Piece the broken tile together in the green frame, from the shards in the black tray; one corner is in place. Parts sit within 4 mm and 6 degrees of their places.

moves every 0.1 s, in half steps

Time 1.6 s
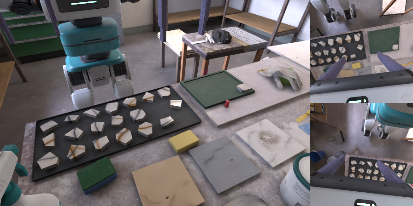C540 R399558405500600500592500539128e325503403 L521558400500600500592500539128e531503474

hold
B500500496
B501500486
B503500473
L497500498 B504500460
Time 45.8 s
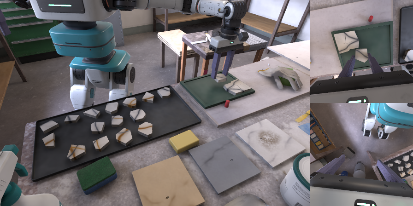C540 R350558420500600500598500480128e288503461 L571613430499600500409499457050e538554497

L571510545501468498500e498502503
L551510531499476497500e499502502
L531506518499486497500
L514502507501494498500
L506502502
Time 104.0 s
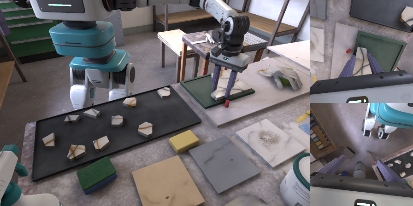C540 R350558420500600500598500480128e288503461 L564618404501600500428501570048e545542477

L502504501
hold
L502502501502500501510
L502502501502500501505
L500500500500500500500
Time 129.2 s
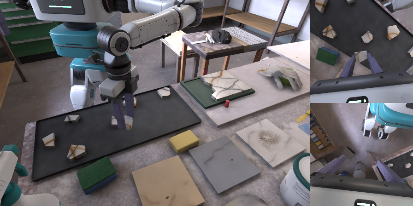C540 R350558420500600500598500480128e288504461 L477611359499600499530501595047e526541413

L610502558503402499500
L608502557503402499500
L608500557501402498500
L609498560501402498500
L610500558500402500500
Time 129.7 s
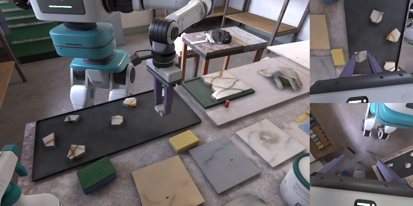C540 R350558420500600500598500480128e288504461 L507611375500600500441500581047e542541439

L608500557500402500500
L608500557500402500500e516500588
Re500504500 L608504557501404498500e511504581
L605506555503406499500e506502574
L597508550500412500500e502498562
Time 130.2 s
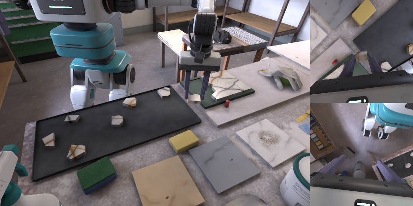C540 R350558420500600500598500480128e288504461 L537612390499600500400499502047e546540463

L586512545500424500500e500498550
L567512537501442498500e500500536
L547510524501458498500e500500519
L527508513501476498500e501500513
L513504506501488498500e499502504
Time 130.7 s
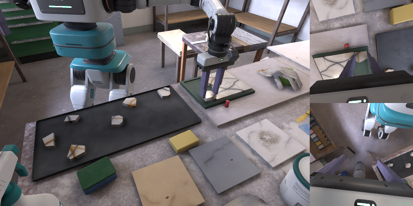C540 R350558420500600500598500480128e288504461 L551615398500600500408500461047e546540472

hold
L502500501
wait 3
L500502500
L500506500
L500510500
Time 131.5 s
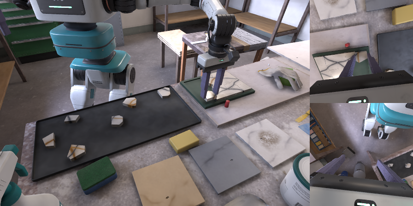C540 R350558420500600500598500480128e288504461 L551616398500600500408500460047e546540472

L500510500
L500510500
L502508501
L502508501
L502508501
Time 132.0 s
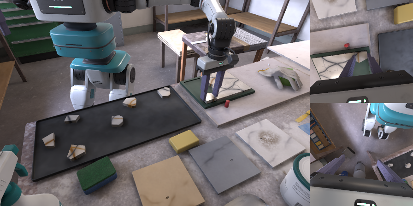C540 R350558420500600500598500480128e288504461 L551618398500600500408500460047e546540472

hold
L499502497
L499500497499500502510
L501500498499500502505
hold
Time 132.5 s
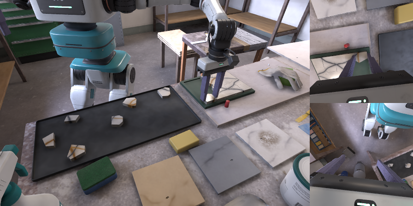C540 R350558420500600500598500480128e288504461 L551619398500600500408500460047e546540472

L500500500
hold
hold
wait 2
L500488500
L497474501
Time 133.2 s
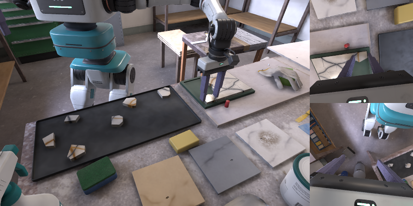C540 R350558420500600500598500480128e288504461 L551618398500600500408500460052e546540472

L490468501500496500500
L477468502500492500506
L443476503500486500500
L408484501500478500511e502502501
L381492503501470498500e502504489
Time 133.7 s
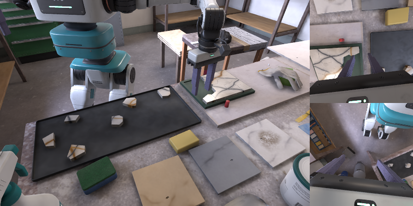C540 R350558420500600500598500480128e288504461 L539611398500600500413500450052e546540473

L365498502500466500512e503502473
L358502504502464501500e504500457
L357504506501464503500e501502441
L358508504501464503500
L361514504501466503500
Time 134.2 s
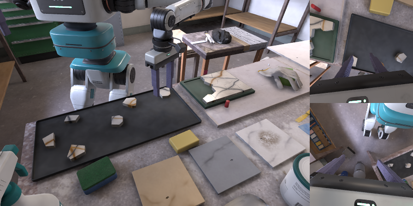C540 R350558420500600500598500480128e288504461 L501611400501600500434500425064e546540460

L372522504501468503500
L387526504501472503500
L411526504501478503500
L437522501500484500500
L464516500500490500500
